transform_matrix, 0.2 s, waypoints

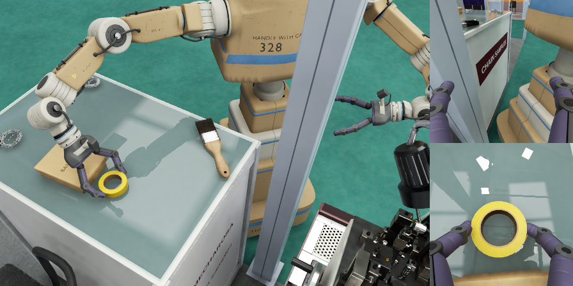R 422 -620 17, 43 44 -79, 72 -70 0, 65, tips 0 -44 146, 0 37 146. L 340 85 10, -43 -86 -28, -90 44 4, 126, tips 0 75 146, 0 -74 147. Camera 1026 -501 827, -63 17 -76, 26 97 0
right matrix: 0.550 0.716 0.431 0.422 0.562 -0.698 0.444 -0.620 0.618 -0.002 -0.786 0.017; gripper: 0.065; thumb: 0.000 -0.044 0.146; index: 0.000 0.037 0.146
left matrix: -0.090 -0.897 -0.432 0.340 -0.271 0.439 -0.857 0.085 0.958 0.040 -0.282 0.010; gripper: 0.126; thumb: 0.000 0.075 0.146; index: 0.000 -0.074 0.147

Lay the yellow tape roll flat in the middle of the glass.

right matrix: 0.550 0.716 0.431 0.422 0.561 -0.698 0.444 -0.606 0.619 -0.002 -0.786 0.041; gripper: 0.051; thumb: 0.000 -0.026 0.144; index: 0.000 0.010 0.140
left matrix: -0.091 -0.898 -0.431 0.340 -0.270 0.439 -0.857 0.085 0.959 0.039 -0.282 0.009
